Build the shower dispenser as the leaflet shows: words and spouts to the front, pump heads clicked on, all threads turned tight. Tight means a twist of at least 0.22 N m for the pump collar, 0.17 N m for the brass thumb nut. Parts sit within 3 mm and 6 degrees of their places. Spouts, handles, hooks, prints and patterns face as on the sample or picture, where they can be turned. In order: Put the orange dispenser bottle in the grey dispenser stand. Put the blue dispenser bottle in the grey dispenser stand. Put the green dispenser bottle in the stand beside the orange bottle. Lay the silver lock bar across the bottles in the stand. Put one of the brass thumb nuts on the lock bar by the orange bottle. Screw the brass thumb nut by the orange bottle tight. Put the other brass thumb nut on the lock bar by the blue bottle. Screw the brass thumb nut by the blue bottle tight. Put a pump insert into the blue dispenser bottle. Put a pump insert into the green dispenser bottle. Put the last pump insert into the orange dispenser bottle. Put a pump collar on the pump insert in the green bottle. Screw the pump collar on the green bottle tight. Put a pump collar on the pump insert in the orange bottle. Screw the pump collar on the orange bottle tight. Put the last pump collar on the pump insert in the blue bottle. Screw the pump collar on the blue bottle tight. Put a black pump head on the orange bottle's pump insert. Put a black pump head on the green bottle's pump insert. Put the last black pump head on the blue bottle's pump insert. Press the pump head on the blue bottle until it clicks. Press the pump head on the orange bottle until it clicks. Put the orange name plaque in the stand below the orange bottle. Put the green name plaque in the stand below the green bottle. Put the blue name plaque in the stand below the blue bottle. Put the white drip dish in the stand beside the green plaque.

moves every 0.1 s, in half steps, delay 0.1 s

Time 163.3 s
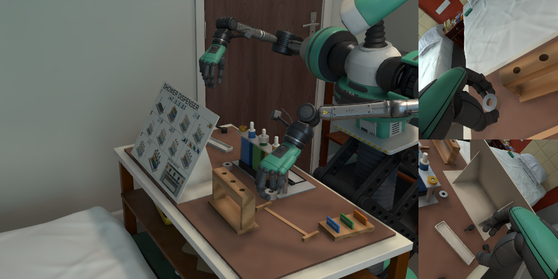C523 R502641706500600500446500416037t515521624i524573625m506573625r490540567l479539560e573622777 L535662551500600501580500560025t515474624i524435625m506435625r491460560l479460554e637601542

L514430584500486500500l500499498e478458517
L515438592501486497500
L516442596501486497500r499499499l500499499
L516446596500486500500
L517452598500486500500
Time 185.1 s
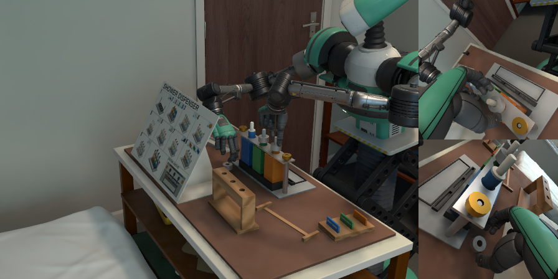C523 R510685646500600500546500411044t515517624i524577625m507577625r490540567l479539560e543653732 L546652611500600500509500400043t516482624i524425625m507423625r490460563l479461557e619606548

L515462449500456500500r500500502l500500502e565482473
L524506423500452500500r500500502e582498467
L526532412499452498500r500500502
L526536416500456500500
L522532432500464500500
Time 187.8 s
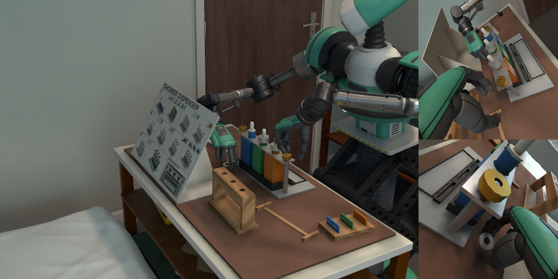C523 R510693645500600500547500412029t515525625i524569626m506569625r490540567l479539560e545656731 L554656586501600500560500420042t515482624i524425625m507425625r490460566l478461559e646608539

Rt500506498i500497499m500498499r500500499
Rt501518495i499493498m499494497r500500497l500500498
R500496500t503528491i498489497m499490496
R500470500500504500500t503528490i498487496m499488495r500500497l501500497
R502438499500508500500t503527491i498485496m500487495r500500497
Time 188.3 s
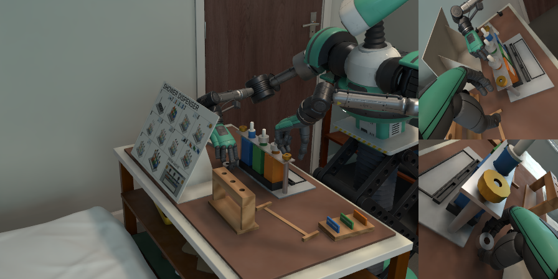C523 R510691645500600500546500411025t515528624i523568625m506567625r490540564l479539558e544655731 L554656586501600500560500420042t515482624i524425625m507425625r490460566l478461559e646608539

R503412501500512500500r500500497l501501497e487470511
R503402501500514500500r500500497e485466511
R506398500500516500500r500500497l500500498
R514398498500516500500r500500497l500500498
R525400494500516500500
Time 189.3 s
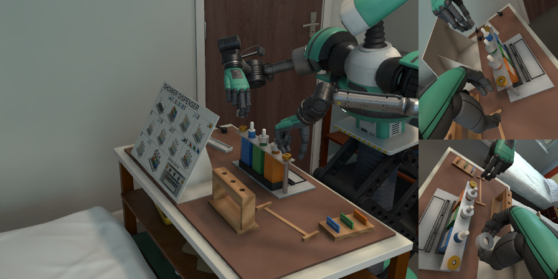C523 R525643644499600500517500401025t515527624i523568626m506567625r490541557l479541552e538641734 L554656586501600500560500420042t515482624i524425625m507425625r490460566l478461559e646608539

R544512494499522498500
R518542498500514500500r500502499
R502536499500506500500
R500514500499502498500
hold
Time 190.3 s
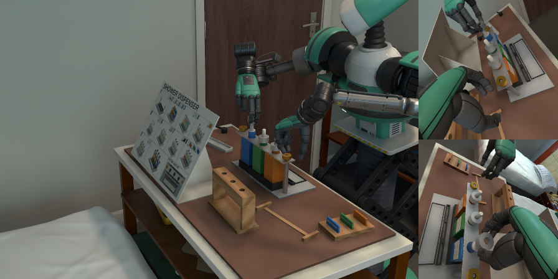C523 R531652643502600499504499400025t515527624i523568626m506567625r490543556l478542551e542645739 L554656586501600500560500420042t515482624i524425625m507425625r490460566l478461559e646608539

R498520501
R500514500
R502508499
hold
hold
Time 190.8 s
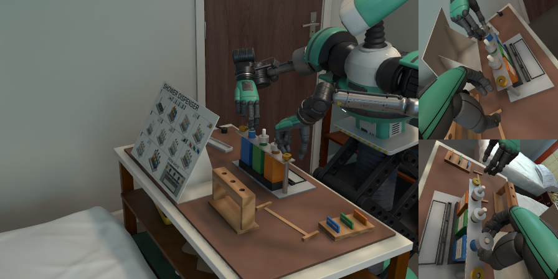C523 R530655643502600499505499400025t515527624i523568626m506567625r490543556l478542551e543646740 L554656586501600500560500420042t515482624i524425625m507425625r490460566l478461559e646608539

hold
R500506500
R500514500
R500516500
R500514500500504500500
R501508502500524500500
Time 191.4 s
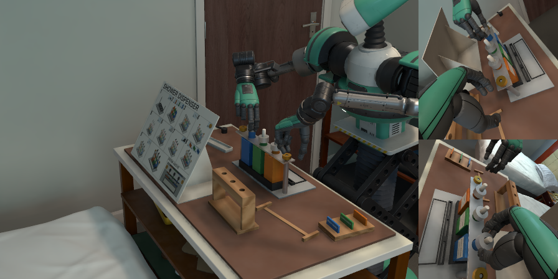C523 R530659643502600499503499400025t515527624i523568626m506567625r490543556l478542551e544647741 L554656586501600500560500420042t515482624i524425625m507425625r490460566l478461559e646608539

R501502502500544500500
R503500501500552500500
R503500501500554500500
R503500501500556500500
R502500499500556500500
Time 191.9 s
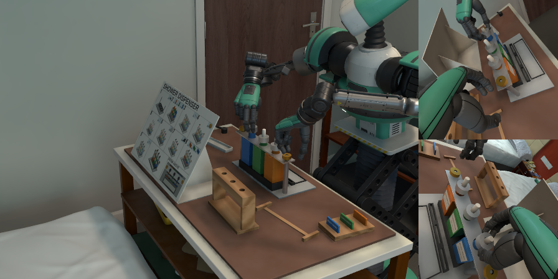C523 R531659643501600498457498410025t515527624i523568626m506567625r490543556l478542551e545646744 L554656586501600500560500420042t515482624i524425625m507425625r490460566l478461559e646608539

R502500499500556500500e490500482
R502500499500552500500
R502500499500532500500
hold
hold
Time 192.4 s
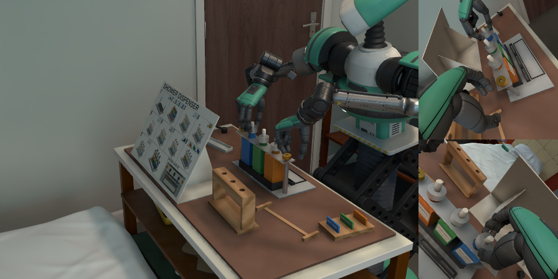C523 R531659643500600497428498430025t515527624i523568626m506567625r490543556l478542551e543647740 L554656586501600500560500420042t515482624i524425625m507425625r490460566l478461559e646608539

hold
hold
R500502500
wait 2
Rt502520494i499488497m500491497
Rt500507498i500496499m500497499
Rt500499500i500501500m500501500
Rt500499500m500501500
Rt500499500i499502500m500502500
Rt500498500i500502500m500502500
Rt500494500i500505500m500506500r500499501l500499501
Rt500491500i500508500m500509500r500499502l501498503
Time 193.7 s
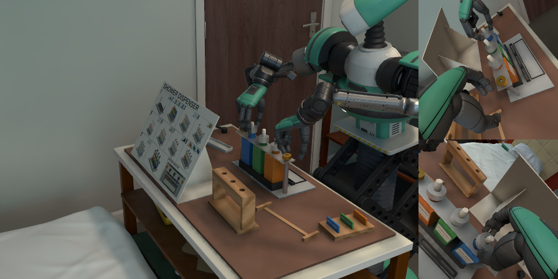C523 R531659643500600497429498430034t515523624i524572626m506572625r490543556l478541551e543647740 L554656586501600500560500420042t515482624i524425625m507425625r490460566l478461559e646608539

Rt500493500i500506500m500506500r500498506l501498505
Rr500499504l500499503
Rl500500502
Rr500498503l500500502
hold
R499500498503504501500r500499503
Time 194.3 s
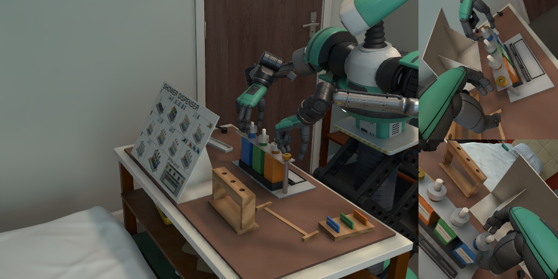C523 R531659643500600497429498430046t515516624i524578626m506578625r490540563l478539557e543647740 L554656586501600500560500420042t515482624i524425625m507425625r490460566l478461559e646608539

R501500496504508501500l500500502
R501500496504506501500
Rr500501501
Rr500501501l501500501
Rr500501501
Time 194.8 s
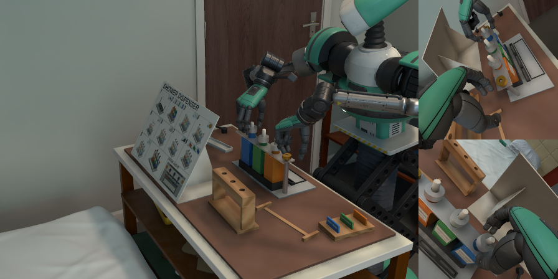C523 R531659643500600500426500433046t515516624i524578626m506578625r490540565l478539559e542647737 L554656586501600500560500420042t515482624i524425625m507425625r490460566l478461559e646608539

R499498498
R491498492
R487498485
R494500475
R501500464
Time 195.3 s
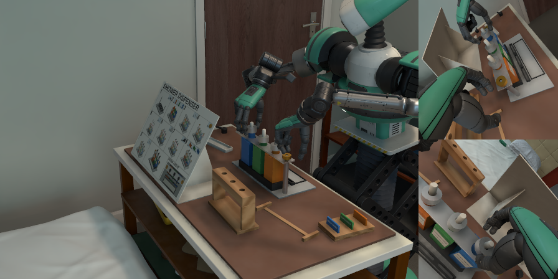C523 R529659639500600500426500432049t514513624i524578626m506578625r490540566l479539559e541648733 L554656586501600500560500420042t515482624i524425625m507425625r490460566l478461559e646608539

R492500461t502503500
R474500466t501506500
R457500484t500507500
R452500507t498507500
R464502532t495505500
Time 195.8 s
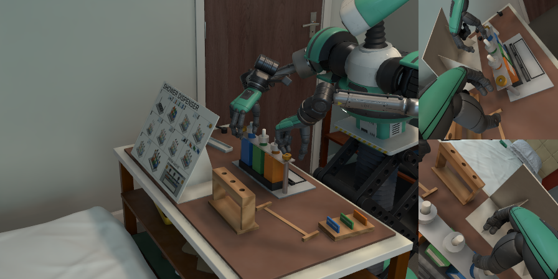C523 R522659633500600500426500433044t520519624i524578626m506578625r490540566l479539559e539648727 L554656585501600501560500420042t515482624i524425625m507425625r490460566l479461559e646608539

R486502547t493501500
R513502546t494496500
R532502536t496493500
R542502514t499491501
R543500490t502491501
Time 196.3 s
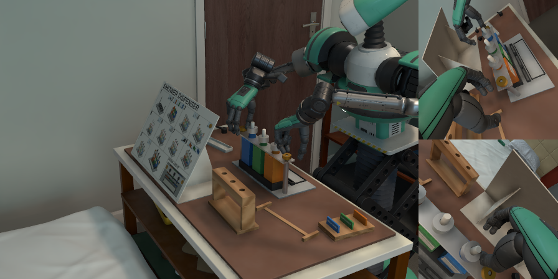C523 R525659642499600500426499433043t510519624i524578626m506578625r490540566l479539559e542647736 L554656586501600500560500420042t515482624i524425625m507425625r490460566l478461559e646608539

R533500471t504494501
R517500461t506498500
R494502460t507502500
R474502466t505505500
R459500484t502507500
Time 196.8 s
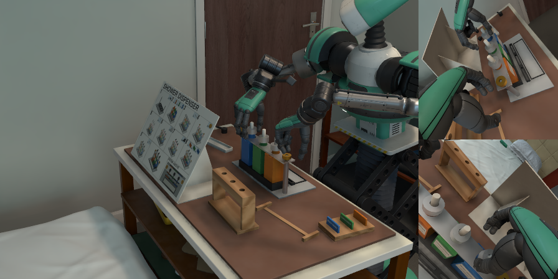C523 R527660633500600500426500433054t518509624i524578626m506578625r490540566l479539559e539649727 L554656586501600500560500420042t515482624i524425625m507425625r490460566l478461559e646608539

R454500506t499509500
R465500530t496508500e505488536
R484502547t492504500
R510502549t492498500
R531502538t493493500
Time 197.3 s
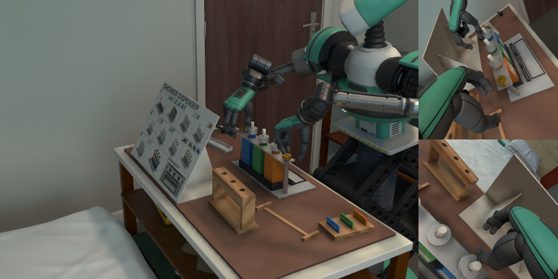C523 R521660640500600500426499433037t515525624i524578626m506578625r490540566l479539559e541647735 L554656585501600501560500420042t515482624i524425625m507425625r490460566l478461559e646608539

R544502513t497491500
R545502496t500491501
R537500497t504493501
R525500507t505496501
R513500508t504499500
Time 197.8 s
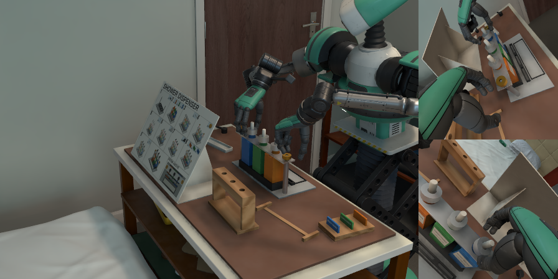C523 R530660642499600500426499432049t513514624i524578626m506578625r490540566l479539559e542648737 L554656585501600501560500420042t515482624i524425625m507425625r490460566l478461559e646608539

R504500505t502502500
hold
hold
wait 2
R500498500
R500496500
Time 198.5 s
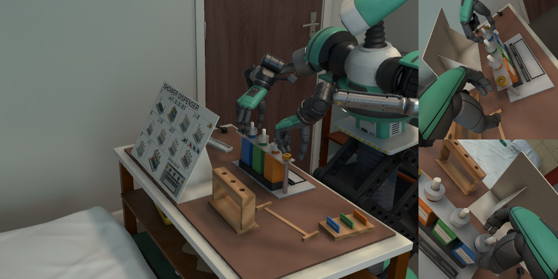C523 R530660643500600500426500433047t515516624i524578626m506578625r490540566l479539559e542648737 L554656586501600500560500420042t515482624i524425625m507425625r490460566l478461559e646608539

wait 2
R500500500
hold
Rt500503500i500498500m500499500
Rt501511498i500494499m500495499r500500498l500500499
Rt500504500i500498500m500498500r499500500l500499500
Rt500499500r500500501l500500501
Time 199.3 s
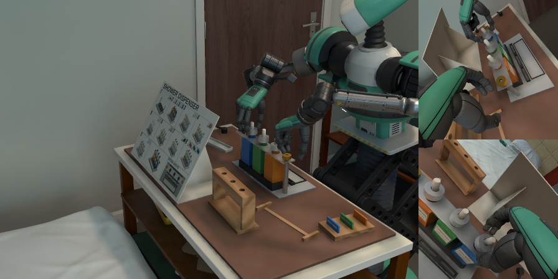C523 R530660642500600500426500433036t515523624i524574625m506574625r490540565l479539559e542648737 L554656586501600500560500420042t515482624i524425625m507425625r490460566l478461559e646608539

R500500500500482500500r500500501l500500501
R500504500500450500500
R501504502500428500500
R501502502500420500500
R500500500500418500500
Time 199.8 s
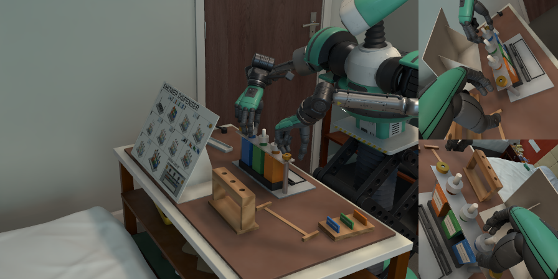C523 R531661643499600501465500406041t515519624i524575626m506575625r490540566l479539560e544646743 L554656586501600500560500420042t515482624i524425625m507425625r490460566l478461559e646608539

R500500500499418498500
R500498500499418498500
R500498500498420501500
R502500499498420501500
R502500499500418500500
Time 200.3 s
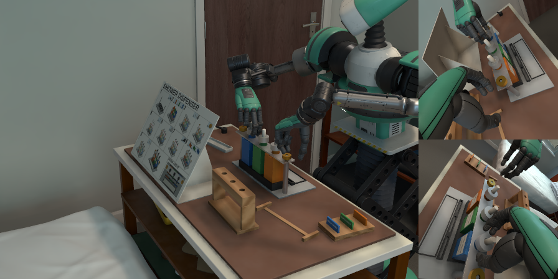C523 R531661643500600500540500408041t515519624i524575626m506575625r490540566l479539560e541646736 L554656586501600500560500420042t515482624i524425625m507425625r490460566l478461559e646608539

R500500500500418500500
R497498503500420500500
R497498503501438502500t500505500i500494499m500495500
R499500503501470502500
R501502502t500505500i500495500m500495500
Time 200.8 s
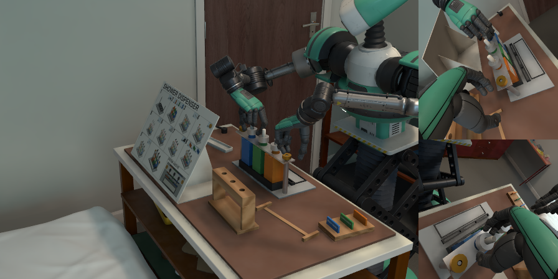C523 R530661643500600500585500447034t515522624i524571625m506571625r490540566l479539560e537646723 L554656585501600500560500420042t515482624i524425625m507425625r490460566l478461559e646608539

R501500502500500500500t500504500i500497500m500495500
R500500500500514500500t500503500i500496500m500495500
R500500500500538500500t500503500i500495500m500500501
R501500502500554500500t501506499i500498500m500497499
R501500502500560500500t502521494i499492498m499490496r500500498l500500498
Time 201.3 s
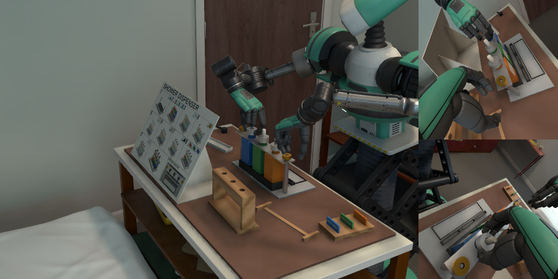C523 R530661643500600500570500428028t515525624i524567626m506569626r490540566l479539560e539646728 L554656585501600501560500420042t515482624i524425625m507425625r490460566l478461559e646608539

R501500502500560500500t504533487i498485495m499483493r500500497l501500497
R502500499500560500500t504536485i497482494m499481492r500500497
R502500499500560500500t504536484i497480493m500480491r500500497l501501497
R501500502500560500500r500500497
R501500502500546500500r500500497l500500498
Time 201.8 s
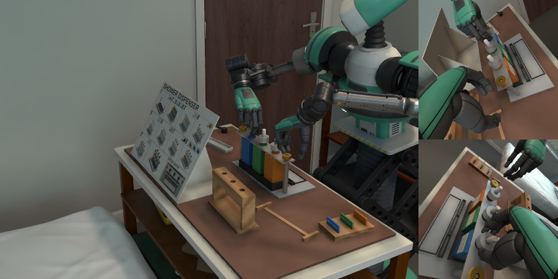C523 R531661643500600500520500402024t515528624i525566625m507567625r490540562l479540556e543646740 L554656586501600501560500420042t515482624i524425625m507425625r490460566l478461559e646608539

R502500499500522500500t505536484r500500497l500500498
hold
R500500500r500501497l500501498
hold
R501500502500514500500
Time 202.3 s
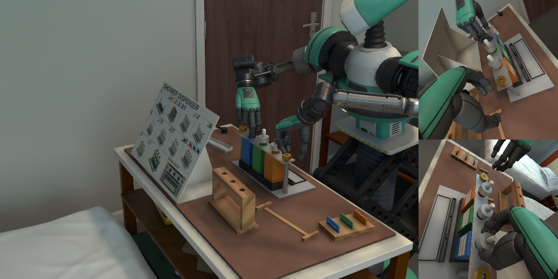C523 R531661643500600500510500401024t515528624i525566625m507567625r490541558l479541553e543646741 L554656586501600501560500420042t515482624i524425625m507425625r490460566l478461559e646608539

R501500502500540500500t506536484r500501499l500501498
R501500502500560500500
R502500499500564500500
R502500499500564500500r499501499e498496501
R502500499500564500500
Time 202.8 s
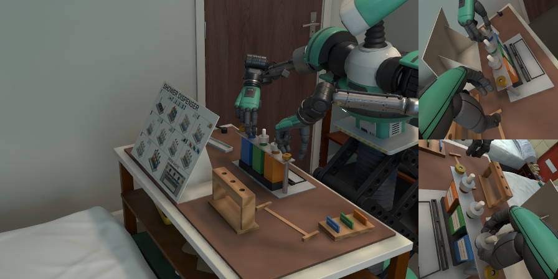C523 R531661643500600500461500408024t515528624i525566625m507567625r490542556l478542551e544645744 L554656586501600500560500420042t515482624i524425625m507425625r490460566l478461559e646608539

R500500500500550500500
R500498500500526500500
hold
hold
R502500499500526500500
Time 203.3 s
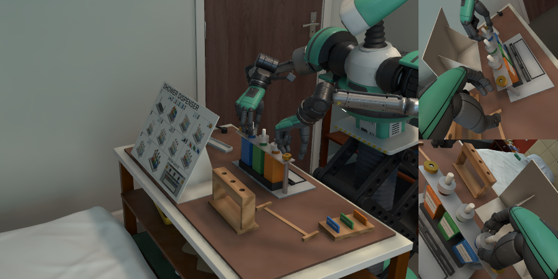C523 R531661643500600500440500420024t516528624i525566625m507567625r490542556l478542551e544646742 L554656586501600500560500420042t515482624i524425625m507425625r490460566l478461559e646608539

R502500499500554500500
R502500499500564500500
R502500499500564500500
R502500499500564500500e477498442
R502500499502560499500e473478448
